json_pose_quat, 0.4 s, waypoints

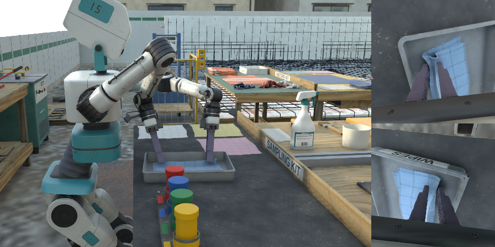R 295 -148 30, 23 -31 -92, 9 95 -30, 20. L 488 -163 31, -11 -29 -95, -8 -95 29, 20. Base. Camera 180 -1650 558, 14 96 -24, 99 -14 0
{"right": {"position": [0.295, -0.148, 0.030], "rotation": [0.123, 0.025, 0.980, -0.155], "gripper": 0.020}, "left": {"position": [0.488, -0.163, 0.031], "rotation": [0.147, 0.987, -0.047, -0.047], "gripper": 0.020}, "base": [0.000, 0.000, 0.000]}

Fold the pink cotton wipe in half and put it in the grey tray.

{"right": {"position": [0.295, -0.144, 0.041], "rotation": [0.124, 0.024, 0.979, -0.162]}, "left": {"position": [0.489, -0.159, 0.041]}, "base": [0.000, 0.000, 0.001]}
